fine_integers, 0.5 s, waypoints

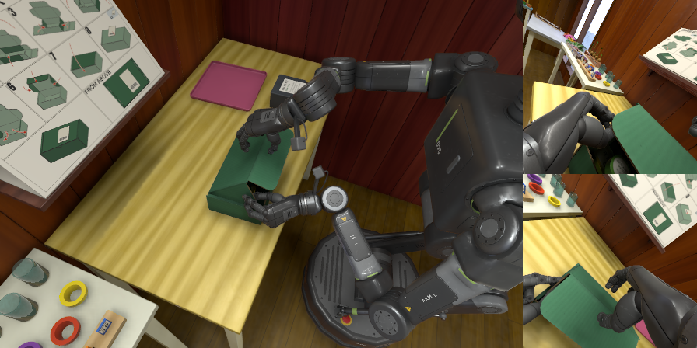R 513 8 220, 6 -11 -99, 100 4 5, 48, tips 15 16 124, 23 78 126, 6 78 125, -10 40 66, -22 39 60. L 515 107 122, 89 -34 -30, -38 -92 -9, 0, tips 16 -38 124, 24 -52 126, 5 -49 124, -10 -43 56, -22 -41 51. Base. Camera 420 537 852, 9 -58 -81, -98 -20 4
51284,766,22017,20969,21823,-571,4753,1456,1552,12419,2329,7815,12570,643,7794,12537,-962,4043,6629,-2158,3929,5952,51540,10657,12200,23457,-5471,17606,0,1558,-3765,12379,2393,-5157,12602,504,-4915,12414,-1006,-4339,5581,-2168,-4133,5086,0,0,0

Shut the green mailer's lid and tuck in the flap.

51608,1467,20168,20612,22056,-1127,4752,1461,1561,12420,2329,7854,12546,646,7784,12538,-963,4044,6641,-2139,3911,5898,51582,10699,11992,23494,-5559,17557,0,1080,-6761,10882,1901,-3416,11795,506,-4255,12096,-1038,-4283,5599,-2127,-4132,5088,0,-4,3
